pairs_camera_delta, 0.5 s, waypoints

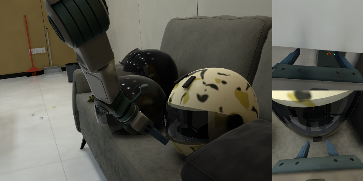R 75 144 1013, 73 58 35, 29 20 -94, 50. L -844 -21 817, 8 97 23, 94 -15 30, 110. Camera 469, -8 -97 -23

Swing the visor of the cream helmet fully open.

R: position x=+8 y=+6 z=+3 rotation rx=+0.0 ry=-0.1 rz=+0.0 grip=-40 | L: position x=+0 y=+0 z=+0
